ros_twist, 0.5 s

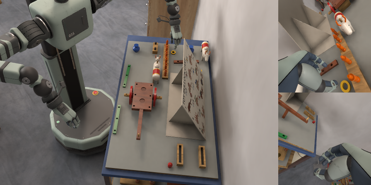R 469 -332 185, 9 0 -100, 99 9 9, 18, tips 13 24 105, 19 55 106, 5 54 106, -9 33 55. L 427 441 99, -1 0 -100, -85 53 0, 25, tips 13 -14 104, 13 -66 105, 6 -37 62, -8 -34 55. Base. Camera 1074 -615 1171, -41 47 -78, 75 67 2

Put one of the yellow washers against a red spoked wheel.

right_twist: {linear: {x: 0.001, y: 0.000, z: 0.000}, angular: {x: 0.00, y: 0.00, z: 0.00}}
right_gripper: {position: 0.018}
right_thumb: {thumb_x: 0.000, thumb_y: 0.000, thumb_z: 0.000}
right_index: {index_x: 0.000, index_y: 0.000, index_z: 0.000}
right_middle: {middle_x: 0.000, middle_y: 0.000, middle_z: 0.000}
right_ring: {ring_x: 0.000, ring_y: 0.000, ring_z: 0.000}
left_twist: {linear: {x: -0.015, y: 0.036, z: -0.096}, angular: {x: 0.01, y: 0.00, z: 0.02}}
left_gripper: {position: 0.026}
left_thumb: {thumb_x: 0.000, thumb_y: 0.000, thumb_z: 0.000}
left_index: {index_x: 0.000, index_y: -0.003, index_z: 0.000}
left_middle: {middle_x: -0.002, middle_y: 0.000, middle_z: 0.000}
left_ring: {ring_x: 0.000, ring_y: 0.000, ring_z: 0.002}
cmd_vel: {linear: {x: 0.000, y: 0.000}, angular: {z: 0.000}}
